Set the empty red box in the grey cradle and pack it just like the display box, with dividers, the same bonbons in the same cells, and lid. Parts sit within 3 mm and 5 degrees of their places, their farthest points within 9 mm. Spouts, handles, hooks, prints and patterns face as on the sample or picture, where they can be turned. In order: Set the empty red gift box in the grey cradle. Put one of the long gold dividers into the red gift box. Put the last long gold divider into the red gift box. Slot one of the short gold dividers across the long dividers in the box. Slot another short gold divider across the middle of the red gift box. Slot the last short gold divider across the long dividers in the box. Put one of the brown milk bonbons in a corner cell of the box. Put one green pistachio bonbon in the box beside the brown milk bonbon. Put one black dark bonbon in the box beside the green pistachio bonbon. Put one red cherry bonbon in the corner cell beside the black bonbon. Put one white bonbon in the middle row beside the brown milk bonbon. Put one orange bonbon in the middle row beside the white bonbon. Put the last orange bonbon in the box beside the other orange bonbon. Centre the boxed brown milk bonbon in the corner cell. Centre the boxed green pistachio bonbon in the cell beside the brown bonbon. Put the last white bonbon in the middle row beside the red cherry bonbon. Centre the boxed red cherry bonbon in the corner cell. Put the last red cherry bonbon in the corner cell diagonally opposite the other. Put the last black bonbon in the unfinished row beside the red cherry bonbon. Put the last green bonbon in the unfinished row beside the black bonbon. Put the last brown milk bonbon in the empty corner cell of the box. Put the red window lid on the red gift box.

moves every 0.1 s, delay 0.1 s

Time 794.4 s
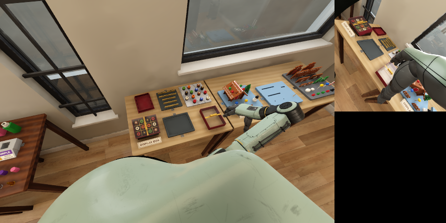C557 R599668340500600500438500578115t519487648i527625649m505626650r484626645e553638277 E461556

hold
R494500504
R485499512500499500500
R474499521500498500500
R464499529500497500500
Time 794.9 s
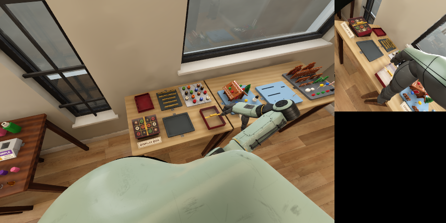C557 R591668347500600499436500577115t519487648i527625649m505626650r484626645e550640279 E461556

R458499533500496500500
R456498533501496500500
R454498530501497500500
R453499528500496500500
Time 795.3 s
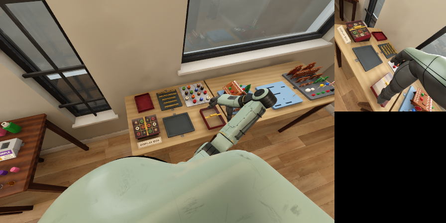C557 R571667361500600500432501573115t519487648i527625649m505626650r484626645e541643286 E461556

R452499526500496500500
R451499525501496501500
R449499522501495501500
R449498520500495501500
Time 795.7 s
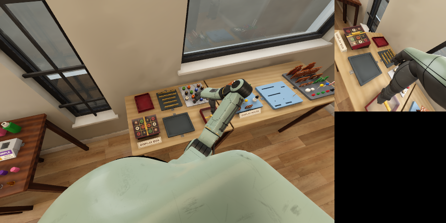C557 R553667370500600500428500569115t519487648i527625649m505626650r484626645e531645291 E461556

R448498518500495500500
R448498516501495500500
R447499513501495501500
R447498511500495501500
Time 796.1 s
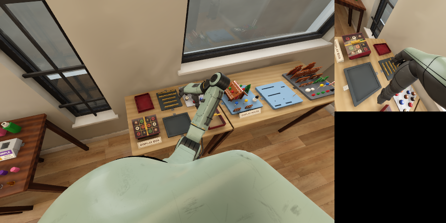C557 R530666378501600500422500563115t519487648i527625649m505626650r484626645e521647294 E461556

R446498509500494501500
R445499507500494501500
R445499504500494501500
R445498502501494500500
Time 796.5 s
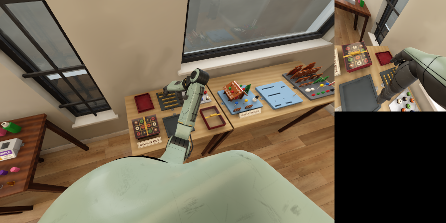C557 R505666381500600499417501556115t519487648i527625649m505626650r484626645e510648296 E461556

R446498499501494500500
R446498497500493501500
R445499495500493501500
R446499493500493501500
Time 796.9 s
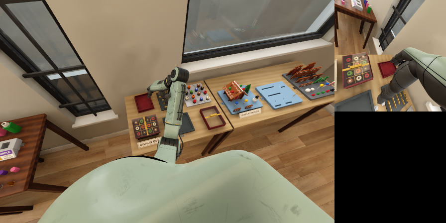C557 R481665380501600500412501547115t519487648i527625649m505626650r484626645e500650296 E461556

R446499490500493501500
R447498488500492501500
R448498485500492501500
R448499483500492501500
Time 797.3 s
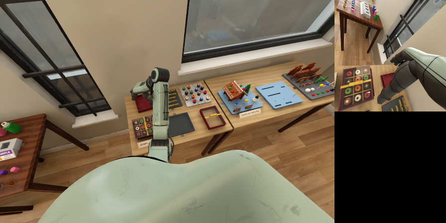C557 R455664374500600500406500535115t519487648i527625649m505626650r484626645e491651295 E461556

R449499481500492500500
R449498479500492500500
R450498477500491501500
R452499475500491501500
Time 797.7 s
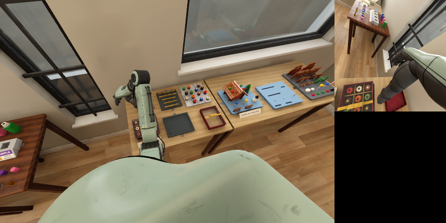C557 R433664365501600500403501523115t519487648i527625649m505626650r484626645e481652292 E461556

R453498472500491501500
R454498470500491501500
R455499469499490501500
R457499467499490501500
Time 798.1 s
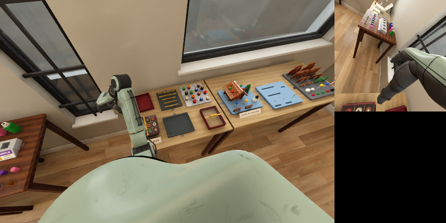C557 R415663353501600500401501510115t519487648i527625649m505626650r484626645e473653289 E461556

R459498465500490501500
R460498463500490501500
R462499461500490500500
R463499459500490500500
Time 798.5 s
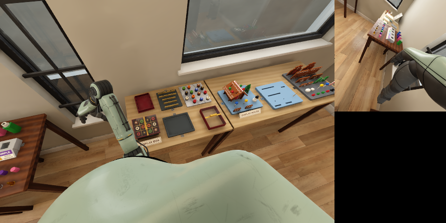C557 R397663337501600501400501495115t519487648i527625649m505626650r484626645e465653284 E461556

R465498458499489501500
R468498458499489501500
R474499464499491501500
R481499474499493501500
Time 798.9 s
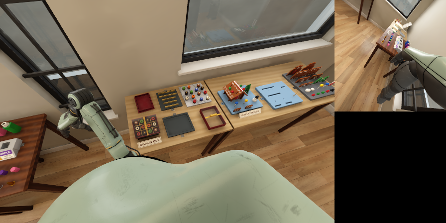C557 R382662318500600500402500478115t519487648i527625649m505626650r484626645e459653278 E461556

R490499486500496500500
R497499495
hold
hold
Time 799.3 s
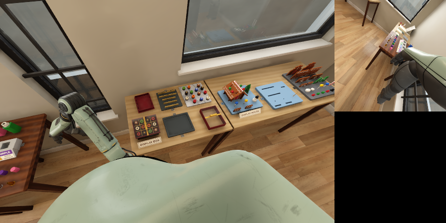C557 R380662316501600501403501476115t519487648i527625649m505626650r484626645e457653277 E461556

hold
B500500499
B500500497
B500500493
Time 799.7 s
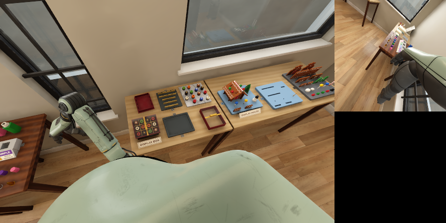C557 R380662316500600500403500476115t519487648i527625649m505626650r484626645e457653277 E461556

B500500489
B500500486
R500500500 B500500483
B500500479
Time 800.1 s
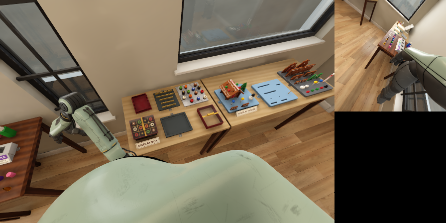C557 R380662316500600500403500476115t519487648i527625649m505626650r484626645e457653277 E461556

B500500476
R501500501 B500500474
B500500471
B500500467
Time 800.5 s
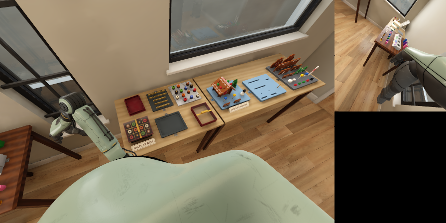C557 R380662316500600500403500476115t519487648i527625649m505626650r484626645e457653277 E461556

B500500464
B500500461
B500500458
B500500455
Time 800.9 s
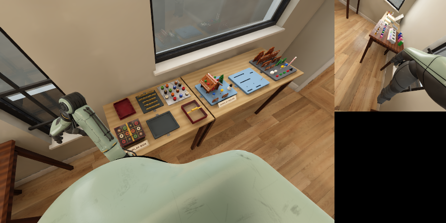C557 R380662316500600500403500476115t519487648i527625649m505626650r484626645e456653276 E461556

B500500453
B500500451
B500500448
B500500446
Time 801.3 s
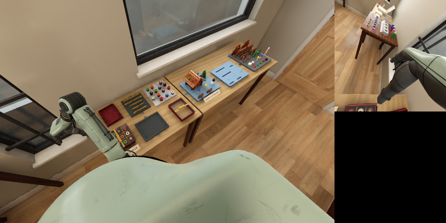C557 R380662316500600500403500476115t519487648i527625649m505626650r484626645e457653277 E461556

B500500444
B500500442
B500500439
R501500501 B500500437
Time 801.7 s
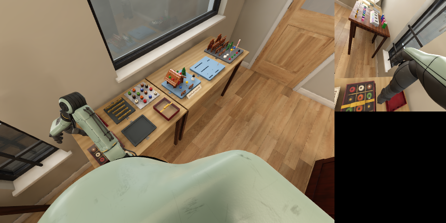C557 R380662316500600500403500476115t519487648i527625649m505626650r484626645e457653277 E461556

B500500436
R500500500 B500500435
B500500433
B500500432
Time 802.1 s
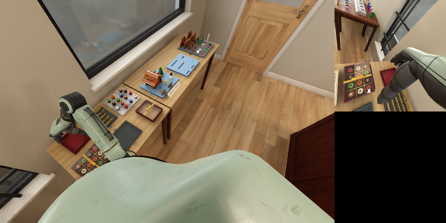C557 R380662316500600500403500476115t519487648i527625649m505626650r484626645e457653277 E461556

B500500431
B500500431
B500500430
B500500429
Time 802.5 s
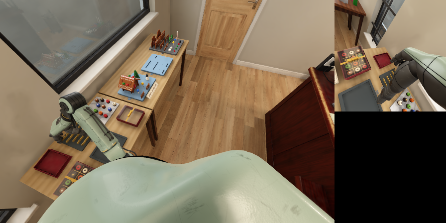C557 R380662316500600500403500476115t519487648i527625649m505626650r484626645e456653276 E461556

B500500428
B500500428
B500500427
B500500427
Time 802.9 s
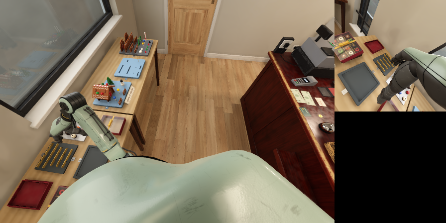C557 R380662316500600500403500476115t519487648i527625649m505626650r484626645e457653277 E461556

B500500428
B500500429
B500500430
B500500430
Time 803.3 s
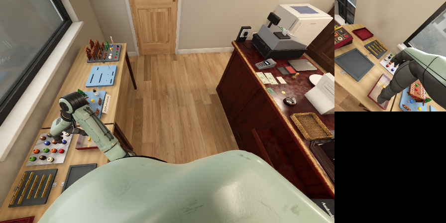C557 R380662316500600500403500476115t519487648i527625649m505626650r484626645e457653277 E461556

B500500430
B500500431
B500500433
B500500434
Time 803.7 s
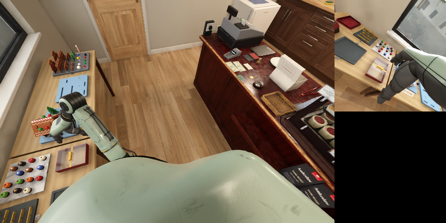C557 R380662316500600500403500476115t519487648i527625649m505626650r484626645e457653277 E461556

B500500435
B500500437
B500500439
B500500440
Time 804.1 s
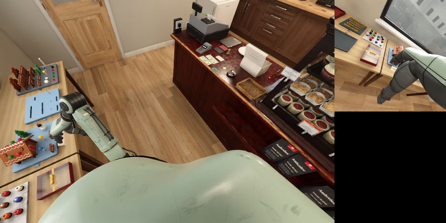C557 R380662316500600500403500476115t519487648i527625649m505626650r484626645e457653277 E461556

B500500442
B500500445
B500500447
B500500449
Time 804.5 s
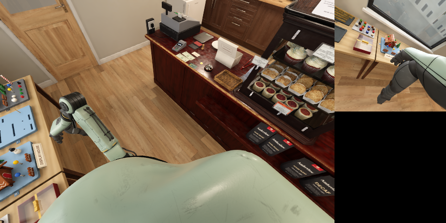C557 R380662316500600500403500476115t519487648i527625649m505626650r484626645e456653276 E461556

B500500452
B500500454
B500500457
B500500460
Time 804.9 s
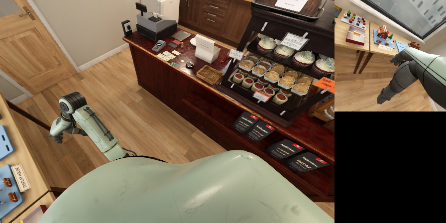C557 R380662316500600500403500476115t519487648i527625649m505626650r484626645e456653276 E461556

B500500462
B500500465
R500500499 B500500469
B500500472
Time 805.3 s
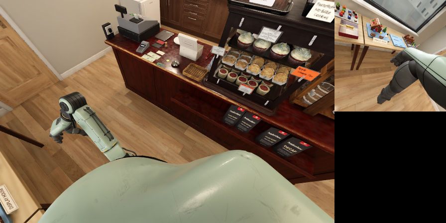C557 R380662316500600500403500476115t519487648i527625649m505626650r484626645e457653277 E461556

B500500475
B500500478
B500500481
B500500484
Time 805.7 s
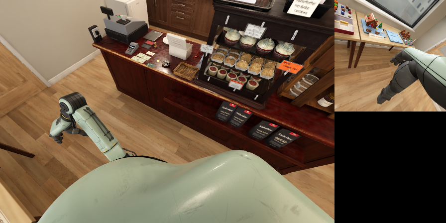C557 R380662316500600500403500476115t519487648i527625649m505626650r484626645e457653277 E461556

R499500499 B500500488
B500500491
B500500494
hold
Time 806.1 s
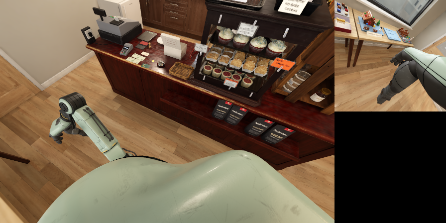C557 R380662316500600500403500476115t519487648i527625649m505626650r484626645e457653277 E461556

B501500503
B504500508
B507500514
B510500520
